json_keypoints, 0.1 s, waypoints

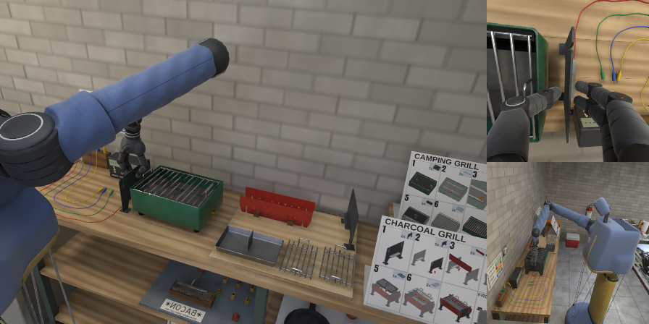R 703 -142 150, 2 8 -100, 20 97 9, 23, tips 0 -23 176, 15 22 178, -15 22 178. Base. Camera -522 -771 932, 87 10 -48, 15 -99 5
{"arm": {"points": [699.9, -151.9, 269.3, 698.6, -162.5, 147.9, 707.3, -120.9, 151.7], "thumb": [0.0, -23.4, 176.4], "index": [15.2, 21.9, 178.0], "middle": [-15.2, 21.6, 177.7]}, "base": [0.0, 0.0, 0.000]}

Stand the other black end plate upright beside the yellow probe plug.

{"arm": {"points": [699.7, -151.2, 270.0, 698.4, -162.3, 148.6, 707.0, -119.7, 152.4], "thumb": [0.0, -24.1, 176.1], "index": [15.2, 21.8, 177.5], "middle": [-15.2, 22.1, 177.8]}, "base": [-0.1, -0.1, 0.001]}
